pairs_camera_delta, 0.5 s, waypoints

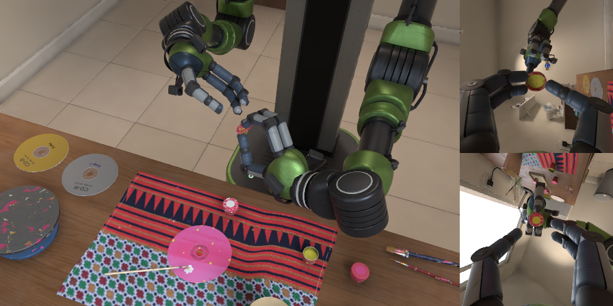R -4 -86 730, 60 73 -32, 61 -16 78, 46, tips 0 -32 146, 12 31 147, -12 31 147. L 24 -46 716, -60 -72 34, -34 62 71, 24, tips 0 21 129, 12 -20 130, -12 -20 130. Camera 702, 1 -68 -73

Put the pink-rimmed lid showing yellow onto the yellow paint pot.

R: position x=+1 y=+3 z=+0 rotation rx=-0.2 ry=-0.2 rz=+1.1 grip=-1 thumb thumb_x=+0 thumb_y=+0 thumb_z=+0 index index_x=+0 index_y=+0 index_z=+0 middle middle_x=+0 middle_y=+0 middle_z=+0 | L: position x=+0 y=+0 z=+0 rotation rx=+0.1 ry=+0.0 rz=+0.1 grip=-14 thumb thumb_x=+0 thumb_y=-4 thumb_z=-2 index index_x=+0 index_y=+2 index_z=-1 middle middle_x=+0 middle_y=+2 middle_z=-1
